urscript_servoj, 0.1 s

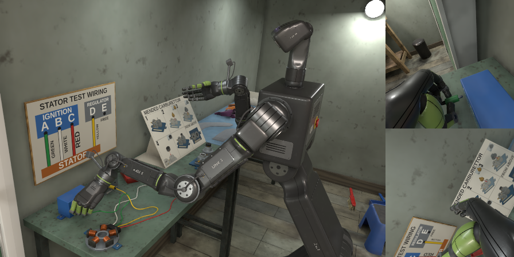R joints 41 16 -34 142 2 -100 139, 469 -58 1188, 68 73 -7, 66 -66 -36, 96, tips 15 -12 123, 21 106 124, 4 106 125, -13 107 122, -28 104 102. L joints 34 20 -8 63 -17 -80 100, 595 458 809, 35 3 -94, 7 -100 -1, 2, tips 18 -34 107, 19 -57 108, 7 -44 65, -10 -43 57, -22 -41 52. Torso joints 449. Base. Camera -193 1130 1511, 44 -83 -35, -87 -49 6
servoj([0.7109, 0.2756, -0.5978, 2.4753, 0.0305, -1.7398, 2.4175]) # right
rq_move(0) # right
set_thumb([0.015, -0.012, 0.123]) # right
set_index([0.021, 0.106, 0.124]) # right
set_middle([0.004, 0.106, 0.125]) # right
set_ring([-0.013, 0.107, 0.122]) # right
set_little([-0.028, 0.104, 0.102]) # right
servoj([0.6009, 0.3550, -0.1413, 1.1020, -0.3026, -1.3929, 1.7425]) # left
rq_move(250) # left
set_thumb([0.018, -0.034, 0.107]) # left
set_index([0.019, -0.057, 0.108]) # left
set_middle([0.007, -0.044, 0.065]) # left
set_ring([-0.010, -0.043, 0.057]) # left
set_little([-0.022, -0.041, 0.052]) # left
set_torso([0.449])
set_base([0.000, 0.000, 0.0000])

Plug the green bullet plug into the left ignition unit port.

servoj([0.6209, 0.3500, -0.1447, 1.0711, -0.3066, -1.3799, 1.7442]) # left
rq_move(255) # left
set_thumb([0.018, -0.037, 0.105]) # left
set_index([0.019, -0.052, 0.106]) # left
set_ring([-0.010, -0.042, 0.057]) # left
set_little([-0.022, -0.041, 0.051]) # left
set_base([0.000, 0.000, 0.0001])
